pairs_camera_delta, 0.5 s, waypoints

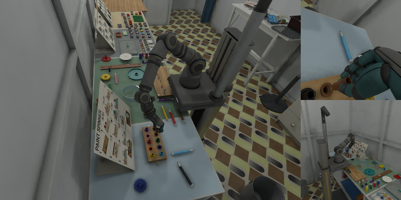R 39 160 886, -5 67 74, 76 51 -41, 7, tips 12 28 104, 20 47 105, 5 49 105. Base. Camera 858, 5 -67 -74

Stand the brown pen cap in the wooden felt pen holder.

position x=-2 y=+18 z=+21 rotation rx=-0.8 ry=+0.8 rz=-0.8 grip=-7 thumb thumb_x=+1 thumb_y=+10 thumb_z=-3 index index_x=-1 index_y=-5 index_z=-2 middle middle_x=+0 middle_y=-5 middle_z=-2 | base forward=+0 left=+0 turn_left=+0.0
